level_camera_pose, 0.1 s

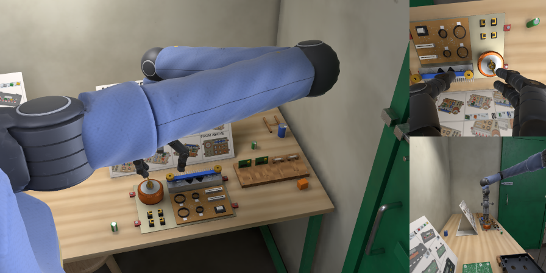R -138 1071 1103, 0 100 0, -100 0 -9, 85, tips 0 -60 177, 15 48 178, -15 47 178. Base. Camera 1180, 0 65 76, 100 1 0
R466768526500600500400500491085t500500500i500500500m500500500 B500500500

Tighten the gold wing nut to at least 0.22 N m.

R463769524500600500402500481066t500509500i500488500m500488500
